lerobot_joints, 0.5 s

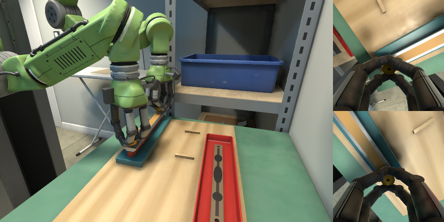R joints -7 -3 17 101 115 154 157, 439 -157 72, 0 0 -100, 81 -59 0, 0, tips 20 -4 145, 18 3 145, -18 2 144, -18 -3 145. L joints -18 -17 60 61 133 130 -154, 457 74 72, 0 0 -100, -58 -82 0, 0, tips 20 1 145, 18 -4 145, -18 -1 144, -18 5 146. Torso joints 812. Base. Camera 598 -518 297, -18 91 -37, 98 19 -1
{"right_j1.pos": -6.6, "right_j2.pos": -2.9, "right_j3.pos": 17.0, "right_j4.pos": 101.2, "right_j5.pos": 114.7, "right_j6.pos": 154.0, "right_j7.pos": 157.4, "right_grip.pos": 0, "right_thumb_x.pos": 19.5, "right_thumb_y.pos": -3.7, "right_thumb_z.pos": 145.3, "right_index_x.pos": 18.4, "right_index_y.pos": 2.9, "right_index_z.pos": 145.3, "right_middle_x.pos": -18.4, "right_middle_y.pos": 2.3, "right_middle_z.pos": 144.5, "right_ring_x.pos": -18.4, "right_ring_y.pos": -3.4, "right_ring_z.pos": 145.1, "left_j1.pos": -18.1, "left_j2.pos": -17.1, "left_j3.pos": 59.7, "left_j4.pos": 60.8, "left_j5.pos": 133.0, "left_j6.pos": 130.2, "left_j7.pos": -154.1, "left_grip.pos": 0, "left_thumb_x.pos": 20.2, "left_thumb_y.pos": 1.5, "left_thumb_z.pos": 145.2, "left_index_x.pos": 18.4, "left_index_y.pos": -4.2, "left_index_z.pos": 145.3, "left_middle_x.pos": -18.4, "left_middle_y.pos": -1.3, "left_middle_z.pos": 144.1, "left_ring_x.pos": -18.4, "left_ring_y.pos": 4.6, "left_ring_z.pos": 145.6, "t1.pos": 811.6, "forward.pos": 0.0, "left.pos": 0.0, "turn_left.pos": 0.0}

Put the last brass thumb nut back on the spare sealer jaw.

{"right_j1.pos": -6.8, "right_j2.pos": -4.3, "right_j3.pos": 19.5, "right_j4.pos": 99.9, "right_j5.pos": 115.1, "right_j6.pos": 153.7, "right_j7.pos": 145.1, "right_grip.pos": 20, "right_thumb_x.pos": 18.5, "right_thumb_y.pos": -20.5, "right_thumb_z.pos": 146.9, "right_index_x.pos": 18.4, "right_index_y.pos": 21.9, "right_index_z.pos": 147.1, "right_middle_x.pos": -18.4, "right_middle_y.pos": 22.1, "right_middle_z.pos": 147.2, "right_ring_x.pos": -18.4, "right_ring_y.pos": -22.0, "right_ring_z.pos": 146.9, "left_j1.pos": -18.4, "left_j2.pos": -16.6, "left_j3.pos": 57.9, "left_j4.pos": 62.9, "left_j5.pos": 132.2, "left_j6.pos": 131.0, "left_j7.pos": -142.0, "left_grip.pos": 21, "left_thumb_x.pos": 18.0, "left_thumb_y.pos": 20.7, "left_thumb_z.pos": 147.0, "left_index_x.pos": 18.4, "left_index_y.pos": -21.9, "left_index_z.pos": 147.0, "left_middle_x.pos": -18.4, "left_middle_y.pos": -22.1, "left_middle_z.pos": 147.6, "left_ring_x.pos": -18.4, "left_ring_y.pos": 21.3, "left_ring_z.pos": 147.2, "t1.pos": 811.5, "forward.pos": 0.0, "left.pos": -0.1, "turn_left.pos": 0.0}
